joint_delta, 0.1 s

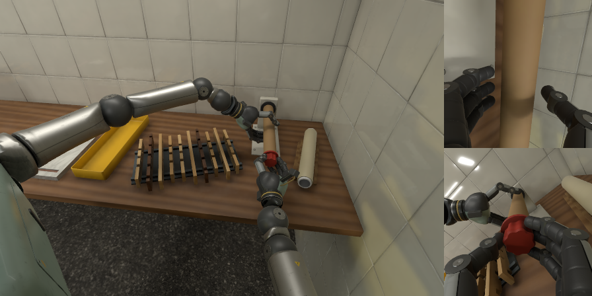R joints 66 45 -87 100 16 -13 -165, 727 -46 122, 78 62 -1, 51 -64 -57, 35, tips 0 -26 145, 23 17 145, 0 27 147, -23 18 146. L joints 87 20 -79 48 -43 3 -111, 876 78 122, 64 -50 -58, 37 -47 80, 63, tips 0 41 145, 23 -39 147, 0 -39 147, -23 -39 147. Torso joints 625. Base. Camera 206 -361 630, 55 57 -61, 72 -69 0

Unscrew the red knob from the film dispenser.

R489499517497491502560501t500500500i500501500m500501500r500501500 L500499500499500501500501t500500500i500500500m500500500r500500500 B500500500
